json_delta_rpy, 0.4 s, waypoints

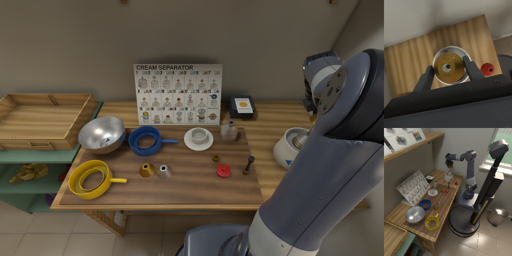R 453 -295 246, 0 -49 -87, -100 0 0, 64. Base. Head 0 48. Camera 20 153 680, 67 0 -74, 0 -100 0

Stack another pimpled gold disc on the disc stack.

{"arm": {"position": {"x": 3.2, "y": -3.5, "z": -44.0}, "rotation": {"roll": -0.3, "pitch": -0.1, "yaw": 0.1}, "grip": 0.53}, "head": {"pan": 0.1, "tilt": 0.0}}
